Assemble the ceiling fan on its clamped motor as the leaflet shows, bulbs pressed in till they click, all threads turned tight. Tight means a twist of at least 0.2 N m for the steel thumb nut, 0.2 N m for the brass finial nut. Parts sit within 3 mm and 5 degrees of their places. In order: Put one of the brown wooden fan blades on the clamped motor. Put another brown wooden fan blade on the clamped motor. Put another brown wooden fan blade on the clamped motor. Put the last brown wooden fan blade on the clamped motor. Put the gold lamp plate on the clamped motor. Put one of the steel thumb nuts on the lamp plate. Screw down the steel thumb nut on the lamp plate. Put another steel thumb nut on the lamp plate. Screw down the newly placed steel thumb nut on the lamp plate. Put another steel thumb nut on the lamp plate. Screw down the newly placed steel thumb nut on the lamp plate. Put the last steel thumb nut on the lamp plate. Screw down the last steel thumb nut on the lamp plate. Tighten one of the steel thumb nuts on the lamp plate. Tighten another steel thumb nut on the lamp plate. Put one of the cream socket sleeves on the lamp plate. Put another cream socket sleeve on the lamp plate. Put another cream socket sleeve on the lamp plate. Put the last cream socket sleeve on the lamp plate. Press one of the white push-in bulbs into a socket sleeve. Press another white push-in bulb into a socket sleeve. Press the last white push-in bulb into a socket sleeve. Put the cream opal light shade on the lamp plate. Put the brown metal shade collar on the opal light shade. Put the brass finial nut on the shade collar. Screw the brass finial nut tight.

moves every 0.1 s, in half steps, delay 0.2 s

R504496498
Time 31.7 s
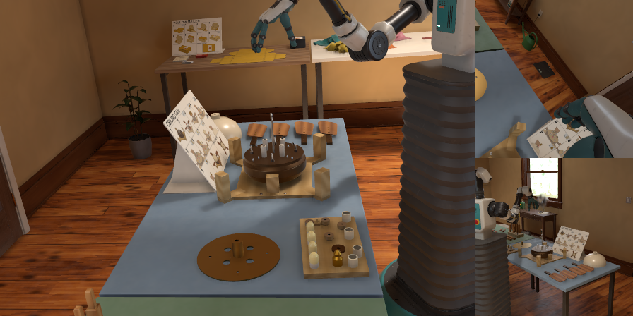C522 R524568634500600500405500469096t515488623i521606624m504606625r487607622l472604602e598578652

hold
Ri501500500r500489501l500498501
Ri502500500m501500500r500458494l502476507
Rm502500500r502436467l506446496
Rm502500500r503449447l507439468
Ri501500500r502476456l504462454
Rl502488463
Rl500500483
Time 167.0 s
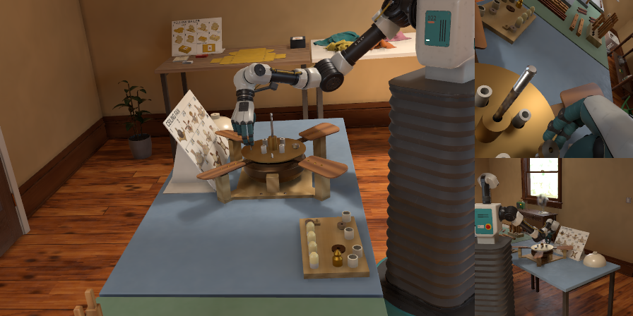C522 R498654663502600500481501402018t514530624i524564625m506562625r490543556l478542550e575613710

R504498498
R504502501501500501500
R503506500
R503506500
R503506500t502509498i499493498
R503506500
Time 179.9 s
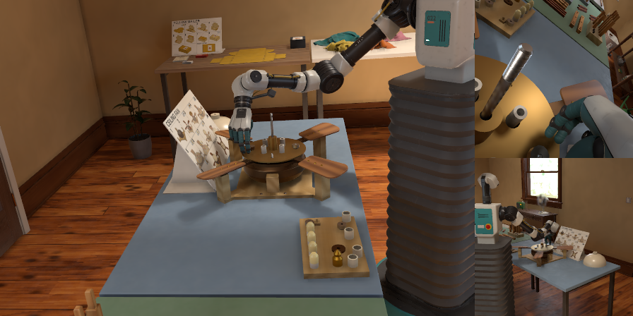C522 R496659661500600500481500402033t511522624i523570625m506571625r490540566l479539560e575613705

R503496508498464496500t502502500
R501494501500448494500t501502500
R501494496500448494500
R503494497501454496500
R504494498501470496500
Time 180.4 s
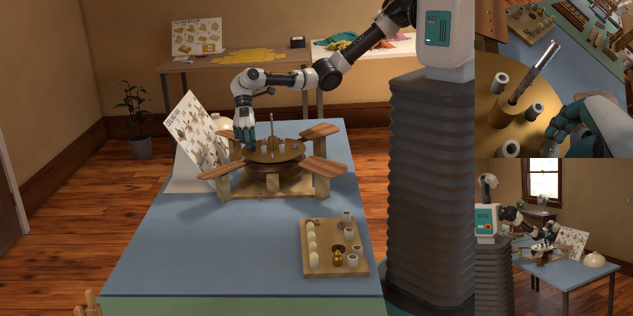C522 R498659663503600500502500400033t515522625i523570625m506571625r490540566l479539560e571610704

R506492500
hold
hold
hold
hold
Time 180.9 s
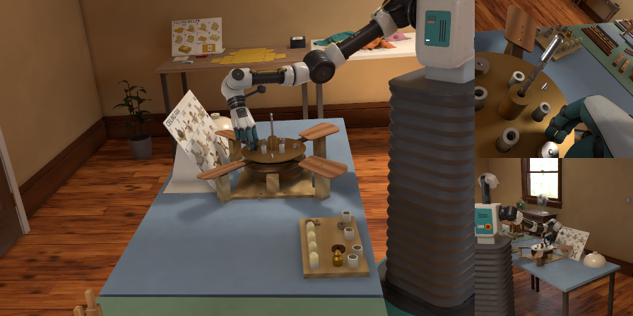C522 R498658663506600501524500403033t515523625i523570625m506571625r490540566l479539560e565600694

Rt500506500i500495500m500496500
hold
Ri500495500m500495500
Ri500495500m500496500
Rt500500499i500495500m500496500
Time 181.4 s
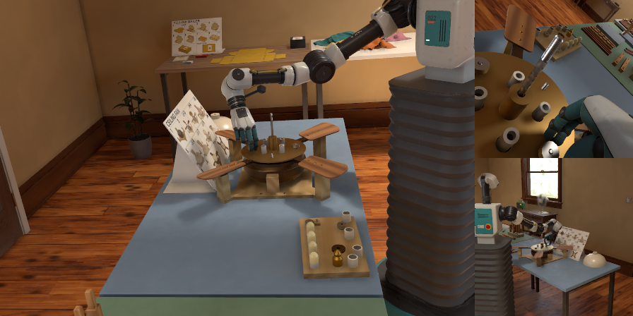C522 R498658663506600501524500403025t515527625i523566625m506567625r490540566l479539560e565600694

Ri500495500m500495500
Ri500499500m500495500
Rt500505499i500498499m500499499
Rt501516496i499493497m499496497r500500498l500500498
Rt502524493i498489496m499492496r500500497l501500497
R504496501501510501500t502522493
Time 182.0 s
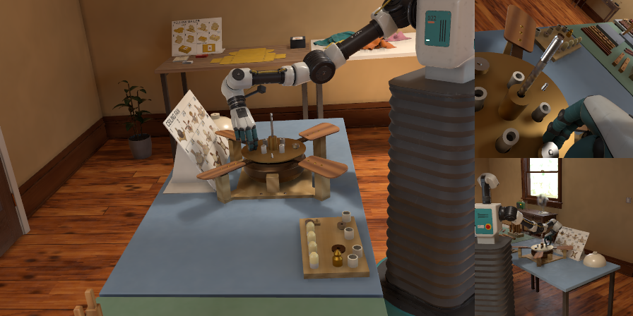C522 R498658663506600501524500403020t515526624i524561626m507562625r490540566l479539560e565600694

R503496500501528501500m500491497r500500497l501501497
R504496498499542501500t502522493i498488496m500489496r500500497
R504496498499548501500t502525491i498487495m500488495l500500498
R504496498500548500500t503528489i498486495m499487494r500500497l500500498
R503496500500546500500m499486494l500500498
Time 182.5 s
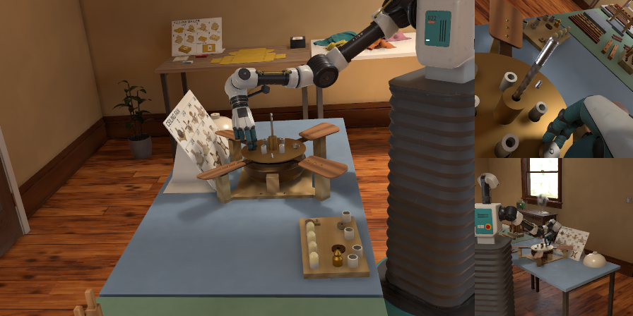C522 R498658663505600501507500400017t515530624i523561625m506562625r490540562l479540555e569607701

R503496500500546500500r500501497l500501498
R503496500500548500500i497486495l500501498
R503496500500548500500
R503496500499548501500t505528489m500486493r499501498l500501499
R503496500499548501500
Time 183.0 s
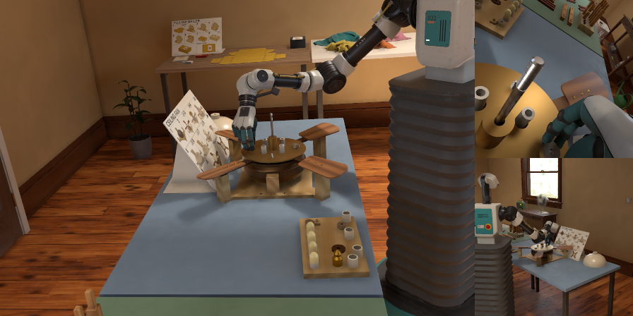C522 R499658663505600499465500406016t514530624i524560625m506563625r490541558l479540552e578616711

R503496500500546500500
R504496498501546499500r500502499l500501499
R504496498500548500500
R503496500500548500500
R503496500500546500500
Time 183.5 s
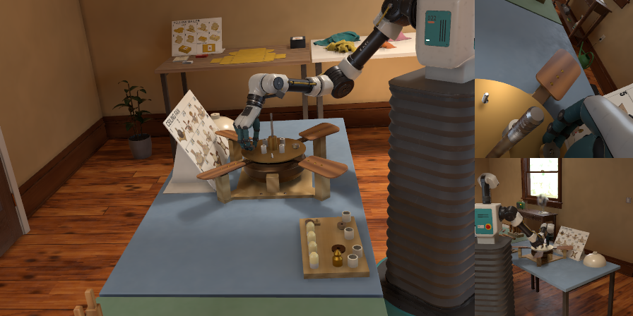C522 R498658663504600496430500429016t514530624i523560625m507563625r490542556l478542551e585622714

R504496498501546501500
R504496498501548501500
R503496500501538499500
R503496500501518499500
hold
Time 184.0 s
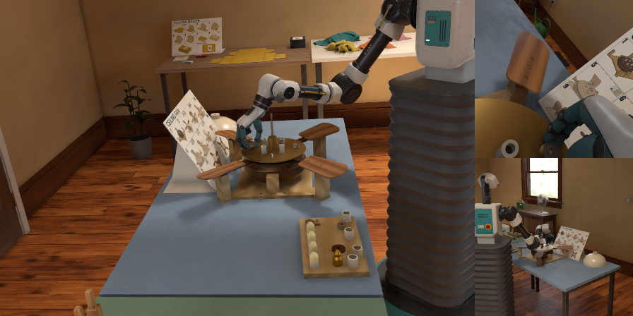C522 R498658663501600495406499465016t514530624i523560625m507563625r490543556l478542551e591627708

hold
R503496500500500500500t504522492i498489496m499489495
Rt501507498i499496499m499496499
Rt500499500i500501500m500501500
Rt500497500i500503500m500503500
Rt500496500i500505500m501505500
Rt501494500i500510500m500507500r500498504l500498503
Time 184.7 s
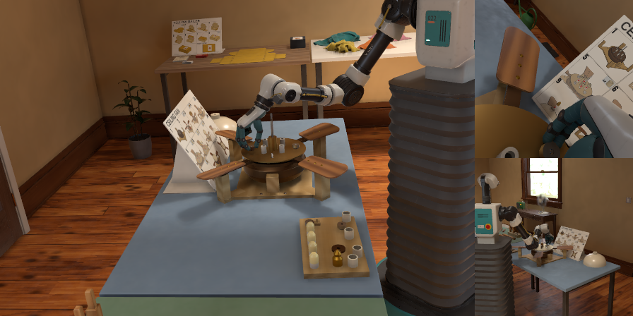C522 R498658663502600495404500473018t514529624i523561625m507564625r490543556l478542551e592628706

Ri500508500m500505500l501497505
Rt501498500i500504500m499502500r500498507l501497505
R503496500500496500500r500500504l501499505
R503496500500472500500r500500502
R503496500500446500500r500500502l500500503
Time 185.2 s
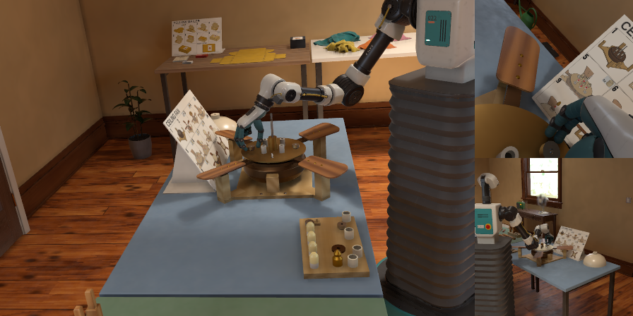C522 R498658663502600495404500473033t515523624i524571625m507571625r490541560l478539555e592628706

R503496500500432500500r500500502
R501494499499428501500r500500502
R501494499499428501500r500500502
R501494499499428501500
R501496499499428499500r500499501
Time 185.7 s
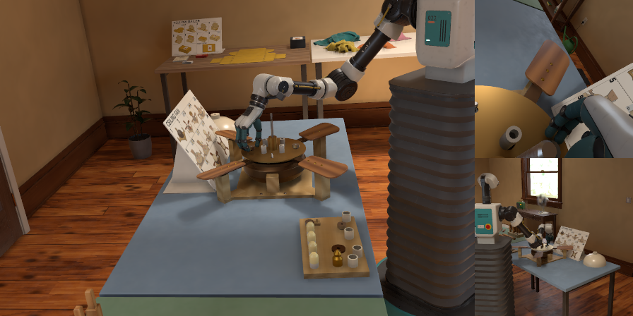C522 R499659663504600497425501434032t515523624i524570625m506570625r490541564l478539559e586623713

R503494500499428499500
R503494500500430500500
R503496500500430500500
R503496497500434500500
R501494499499440501500
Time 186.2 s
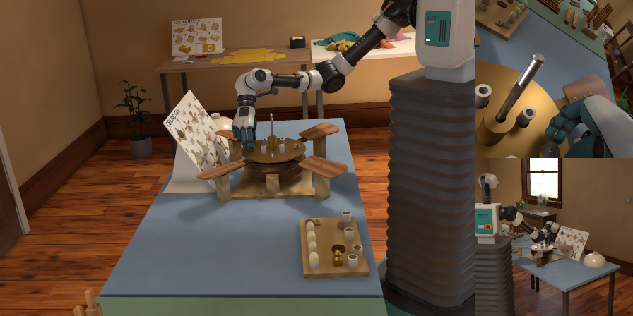C522 R498658663505600499479500402032t515523624i524570625m506570625r490540566l478539559e575613708

R504494498499454501500
R506494500500476500500
hold
hold
hold
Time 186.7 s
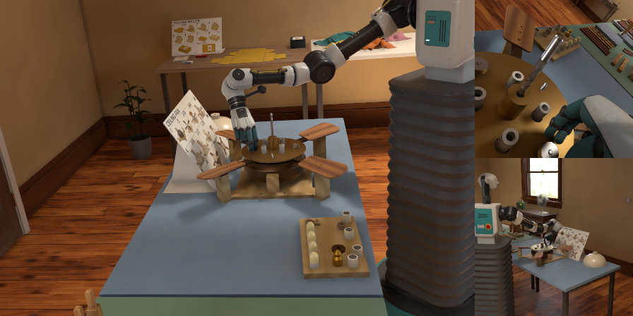C522 R498658663506600501524499403032t515523624i524570625m506570625r490540566l478539559e565601694

hold
Rt500504500i500495500m500495500
hold
Ri500495500m500495500
Rt500503501i500495500m500495500
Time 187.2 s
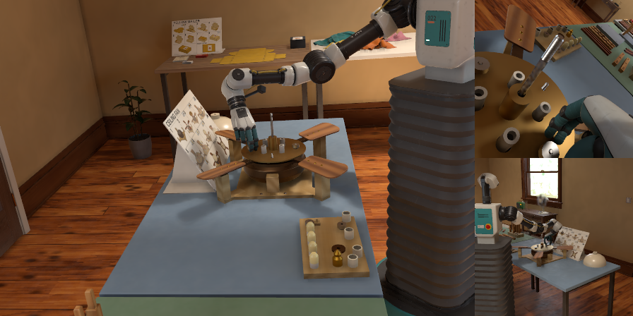C522 R498658663506600501524500403028t515525624i524568626m506568625r490540566l478539559e565600694

Ri500495500m500495500
Rt500504500i500495500m500495500
Rt500499500i500494500m500500499
Rt501508498i500497499m500497498
Rt502520494i499492497m500491496r500501498l501501498
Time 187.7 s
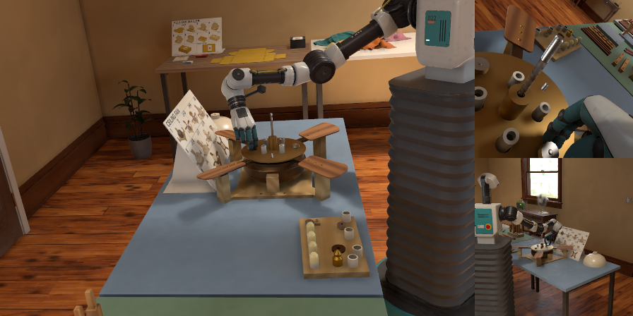C522 R498658663505600501524500403020t515527625i524561626m506563626r490540566l478539559e565600694

Rt503529490i498488495m499487495r500500497
R503496500501502501500t502523492i498490496m499489496r500500497l501501497
R504496498501518501500r500500497
R504496498500536500500i497490496r500500497l500500498
R504496501499546501500t502525491i497488496m500487495r500500497l500500498
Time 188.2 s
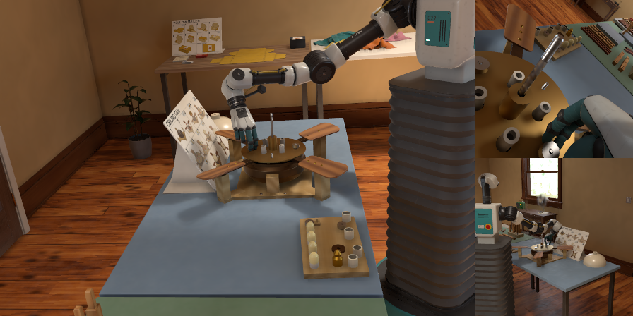C522 R498659663505600502522500403016t516530624i524560625m506562625r490540563l479540557e565601694

R503496500499548501500t503528489i498487495m500486494r500500497l500500498
R504496498500548500500t503529488i498486494m500485493l500501498
R504496498500548500500t503530488i498485494r500501497l500501498
R504494498500548500500i497486495l500501498
R504494498500548500500m498484493l500501498
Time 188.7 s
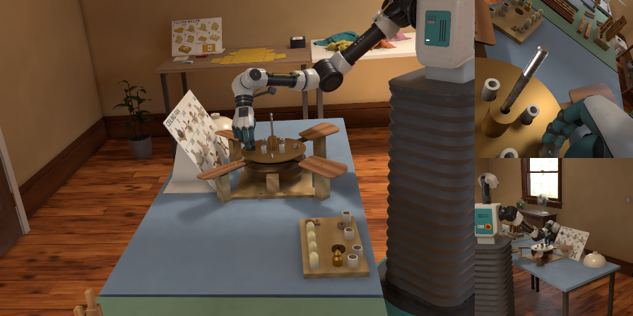C522 R498659663505600499482500402016t515530624i524559625m507562625r490540559l479541553e574612707

R504496498500546500500i497487495r500501499
R503496500500546500500
R503496500500548500500
R504496498500548500500t505530488r499501499
R504496498500546500500
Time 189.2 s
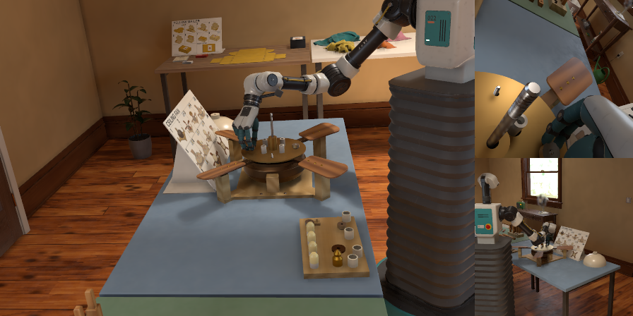C522 R498658663505600497443500418016t514530624i525559625m506562625r490542557l478542551e582619713

R503496500500546500500
R504496498500548500500t507530488r500501500
R504496498500548500500
R504496498500548500500
R504496498503544500500
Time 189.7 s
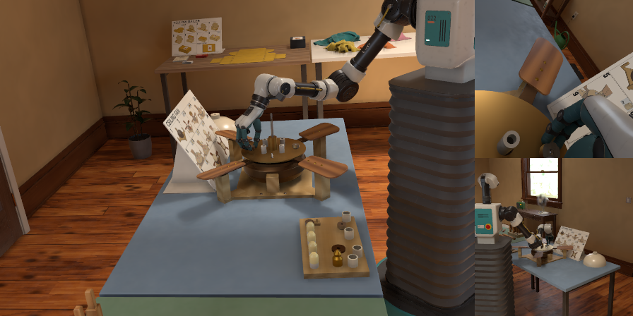C522 R498658663503600495414500449016t513530624i525559625m506563625r490543556l478542551e588624712

R504494498503528500500
R504494498500512500500
hold
hold
Rt505523492i497489496m500487494
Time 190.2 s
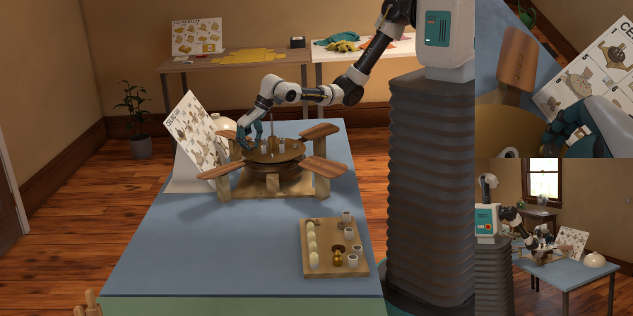C522 R498658663501600495404500473016t514530624i525559625m506563625r490543556l478542551e592628706

Rt502508498i499496499m500495498
Rt500499500i500501500m500501500
Rt500497500i500503500m499503500
Rt500495500i500505500m500504500
Rt501492500i500510500m500507500r500498503l501498502
Rt501495500i499508500r500497504l500499502
Rt501498500m500502500r500498506l501498505
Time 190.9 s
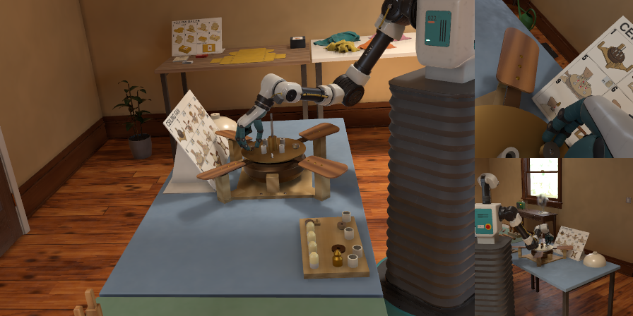C522 R499658662501600495404500473024t514526624i525564625m506567626r490543556l478542551e592628706

R501498501500496500500l500499504
R503498500503482500500r500500503
R503498500503466500500r500500502l500500502
R501496499501458501500r500500502
R500496500501456501500r500500502l500500502
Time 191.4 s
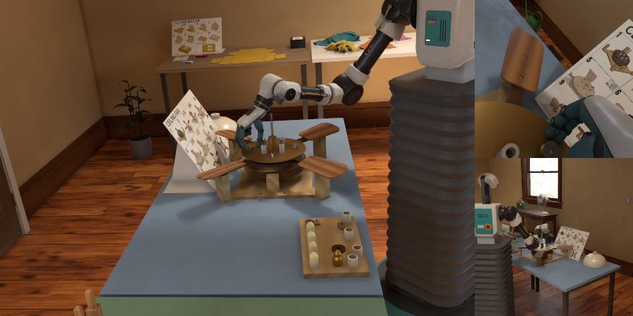C522 R499658662502600496406500465033t515523624i524570625m506570626r490540563l478540557e591627707

R503496500501458501500r500500502
R503496500501458501500
R503496500501456501500l501500501
R501496499501456501500
R501496499500456503500
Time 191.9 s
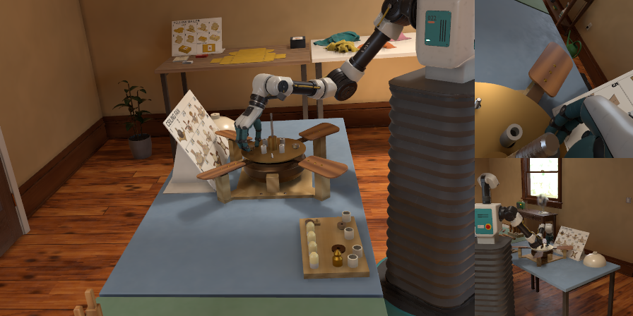C522 R498659663502600498427500432033t515523624i524571625m506570626r490540566l478539559e587623712

R503498500499458501500
R503496500500458500500
R503496500501456501500
R503496500500456503500
R503496500500460503500
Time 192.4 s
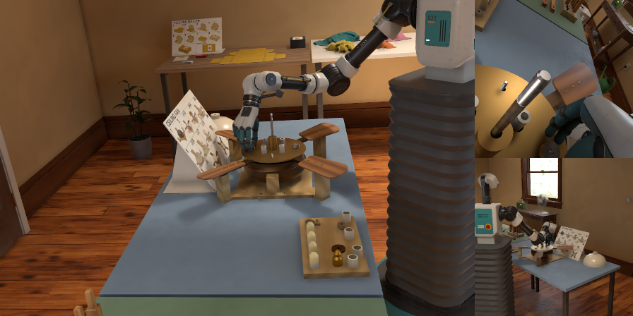C522 R498659663501600500459500409033t515523624i524571625m506570626r490540566l479539559e581618713

R501496490501474501500
R502496483500490500500
R512496478
R522494477t501503500
R522496468
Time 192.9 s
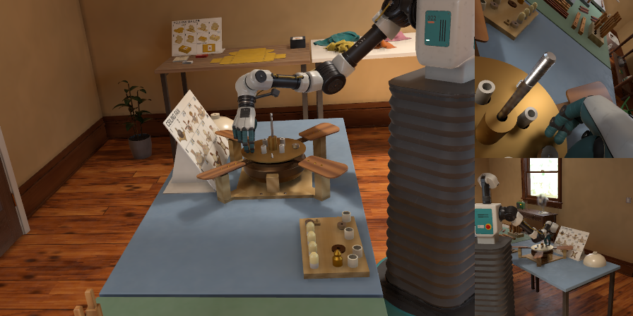C522 R498659661500600500481500402036t514520625i524571625m506570626r490540566l479539559e576615708

R510496463t501507500
R495496462t501509499
R479496472t499509499
R469496487
R468498502t499501500
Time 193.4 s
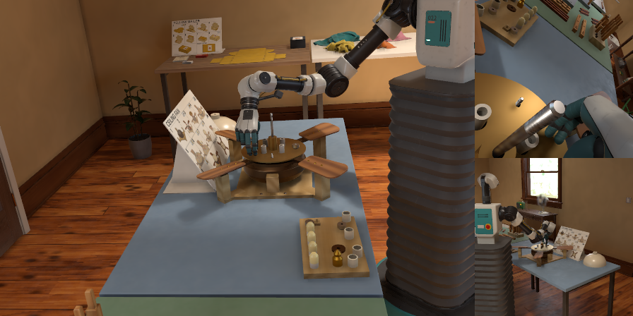C522 R500659653500600500481500402032t517524625i524571625m506570626r490540566l479539559e577617703

R475496518t499497500
R484494529
R498494534t500496500
R514498535
R528498526t501495501
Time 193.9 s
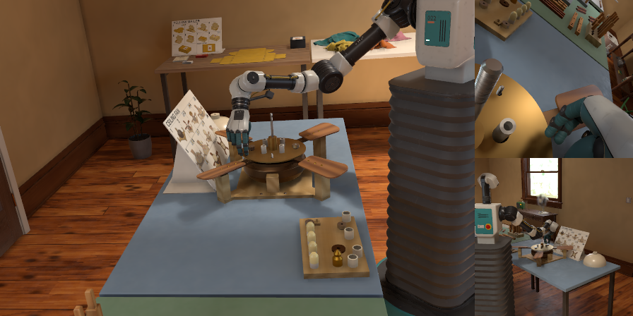C522 R493658656500600500481500402028t514528624i524571625m506570626r490540566l479539559e572611698

R537498516
R544498500t506490502
R542498485t511491502
R530496468t512498501
R512496462t507502500
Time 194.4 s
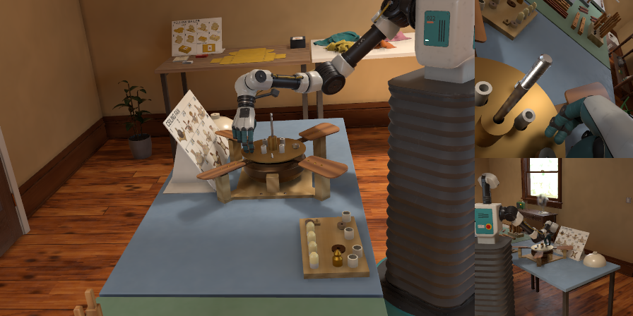C522 R499659660500600500481500402038t510518625i524571625m506570626r490540566l479539559e576615707

R492498465t501504500
R478498474t497504499
R470498488t496504499
R468496502t494503499
R474496519
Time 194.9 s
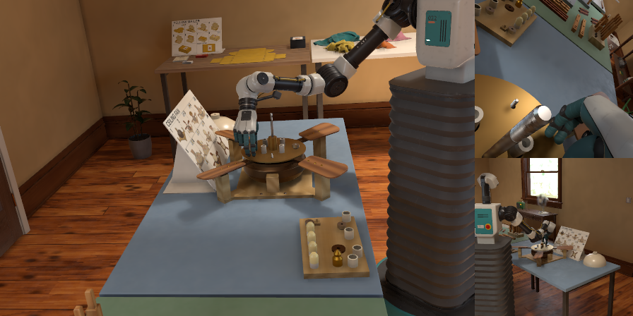C522 R498659652500600500481500402033t519522625i524571625m506570626r490540566l479539559e576616701

R482496530t495498501
R498496537
R514498535t498496501
R528498526t501495501
R536496515t502496500
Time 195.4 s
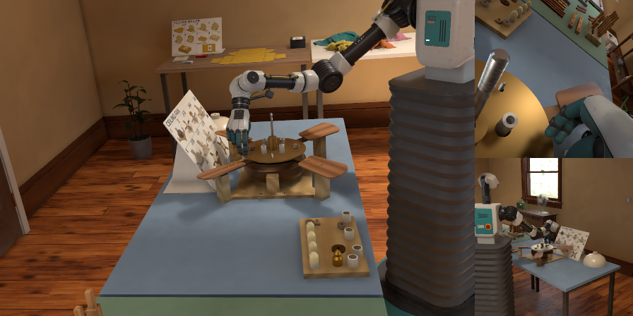C522 R493659658500600500481500402029t512526624i524571625m506570626r490540566l479539559e572611700

R529496513t505497500
R516494515500496500500t505500500
R506494511500476497500t504502500
R502496504500454494500t501502500
R501496499501446493500
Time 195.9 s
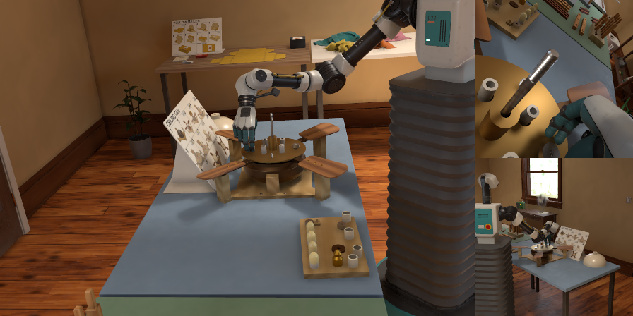C522 R499659663500600500484500401034t515521625i524571625m506570626r490540566l479539559e576614709

R501494499501450493500
R503492497501462496500
R506492497499480499500
R507494501500494500500
R506496503
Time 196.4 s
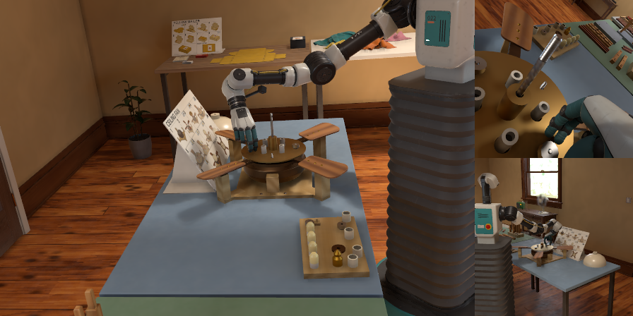C522 R498658663505600501524500403033t515523625i524571625m506570626r490540566l479539559e565602695

hold
hold
Rt500506500i500495500m500494500
hold
Ri500495500m500494500
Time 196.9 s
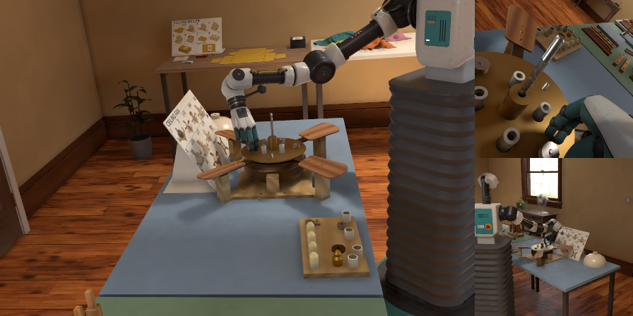C522 R498658663505600501524500403033t515523625i524570625m506570626r490540566l479539559e565601694

Rt500501500i500495500m500494500
Ri500495500m500494500
Ri500494500m500496500
Ri500494500m500499499
Rt500508498i500497499m500495498
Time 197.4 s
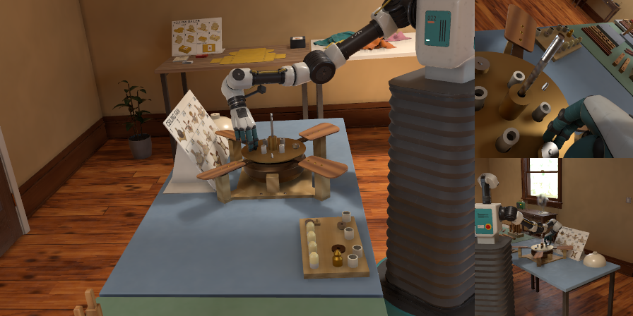C522 R498658663505600501524500403021t515526625i524562626m506562627r490540566l479539559e565601694

Rt502520494i499493497m500490495r500500498l500500498
Rt502525492i498491496m500488495r500500497
R504494501500510500500i498490496l501500497
R504494501500528500500m499487495r500500497
R504494501500542500500t503522493r500500497l501501498
R506494500500548500500t504524492i497489496m499486494l500500498
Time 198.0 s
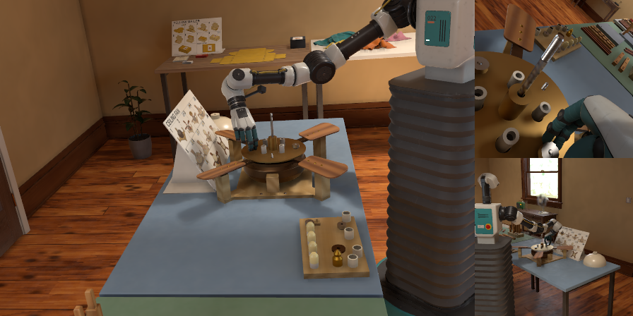C522 R498659663505600501522500402017t515529624i524560625m507561626r490540563l479539557e565602695

R504494498500548500500t507527490i497488495m499484492r500500497l500500498
R503496500500548500500t508529489i497487495m499483491l500500498
R503494500500548500500t510531488i498486495m499482491r500501497l500501498
R503494500500548503500l500501498
R503494500499542501500r500501498l500501498
